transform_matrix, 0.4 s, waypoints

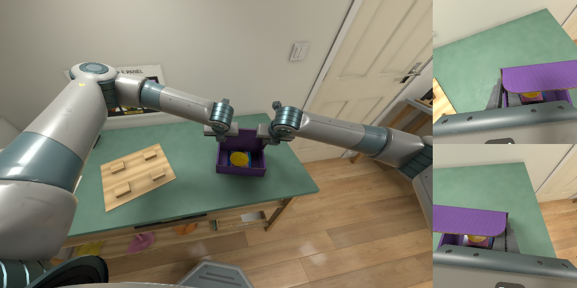R 662 -136 158, 51 2 -86, 2 -100 -1, 2. L 651 68 157, 50 4 -86, 9 -100 0, 13. Base. Head 9 46. Camera 136 12 661, 69 10 -72, 15 -99 0
right matrix: 0.859 0.016 0.512 0.662 0.009 -1.000 0.016 -0.136 0.512 -0.009 -0.859 0.158; gripper: 0.002
left matrix: 0.861 0.087 0.501 0.651 0.077 -0.996 0.041 0.068 0.502 0.003 -0.865 0.157; gripper: 0.013
base: 0.000 0.000 0.000
head: 0.150 0.800

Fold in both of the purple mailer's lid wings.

right matrix: 0.653 0.020 0.757 0.635 0.003 -1.000 0.025 -0.137 0.757 -0.014 -0.653 0.131; gripper: 0.000
left matrix: 0.645 0.084 0.760 0.624 0.069 -0.996 0.051 0.065 0.761 0.020 -0.648 0.131
head: 0.148 0.800
